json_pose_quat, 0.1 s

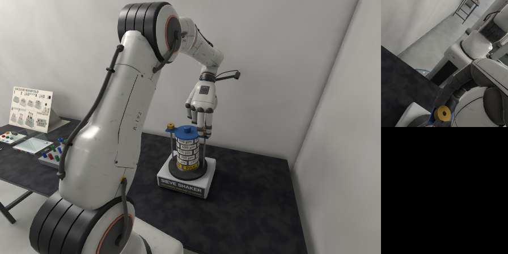R 564 -5 300, -1 0 -100, -99 -17 1, 21, tips 18 45 176, 35 84 177, 10 90 178, -15 61 79, -31 59 72. Base. Camera -13 -227 671, 77 39 -50, 45 -89 0
{"arm": {"position": [0.564, -0.005, 0.300], "rotation": [0.003, 0.765, -0.644, -0.002], "gripper": 0.021, "thumb": [0.018, 0.045, 0.176], "index": [0.035, 0.084, 0.177], "middle": [0.010, 0.090, 0.178], "ring": [-0.015, 0.061, 0.079], "little": [-0.031, 0.059, 0.072]}, "base": [0.000, 0.000, 0.000]}

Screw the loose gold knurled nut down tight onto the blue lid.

{"arm": {"position": [0.562, -0.003, 0.301], "rotation": [0.000, 0.730, -0.683, -0.005], "gripper": 0.006, "thumb": [0.028, 0.071, 0.168], "index": [0.032, 0.075, 0.174], "middle": [0.008, 0.075, 0.172], "little": [-0.030, 0.059, 0.073]}}
